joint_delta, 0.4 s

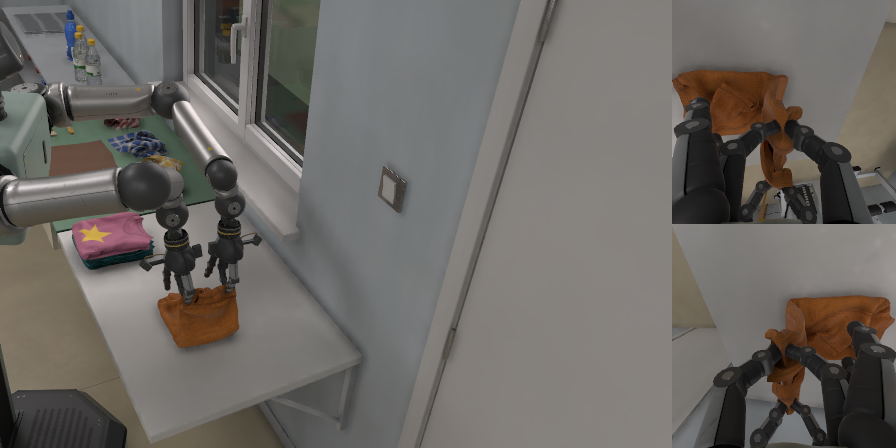R joints 109 13 -121 112 -68 0 72, 473 -86 929, 14 -14 -98, -38 90 -18, 1, tips 0 -11 144, 23 77 145, 0 8 145, -23 78 145. L joints 99 6 -113 76 -59 17 -83, 578 -44 929, 0 -19 -98, 39 -91 18, 1, tips 0 9 145, 23 -87 141, 0 -10 146, -23 -83 143. Torso joints 762. Base. Camera 534 -1393 2049, 19 81 -55, 98 -14 12

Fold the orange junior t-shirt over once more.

R489518490497509486480499t500524487i500500500m500466477r500500500 L489471492463500504494499t500474484i500500500m500537476r500495496 B500500500
